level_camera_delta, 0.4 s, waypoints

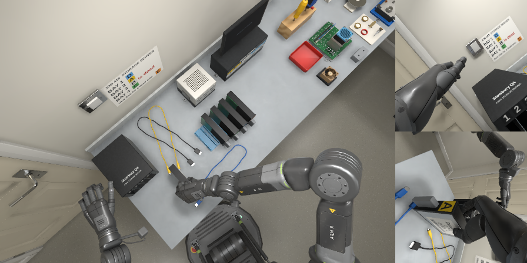R -46 906 4, -40 80 44, -73 0 -68, 21, tips 15 24 124, 25 59 126, 7 60 125, -10 43 56, -22 42 51. L -323 837 -29, -30 77 57, 36 64 -68, 0, tips 65 -96 80, 23 -80 105, 5 -84 111, -13 -78 106, -32 -69 91. Base. Camera 1069, 0 97 23, 100 0 0

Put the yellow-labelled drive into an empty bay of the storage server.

R381545402500500500485t501527491i496485494m499488494r500500500l501500500 L499500500t500500500i500500500m500501500r500501500l500500500 B500500500
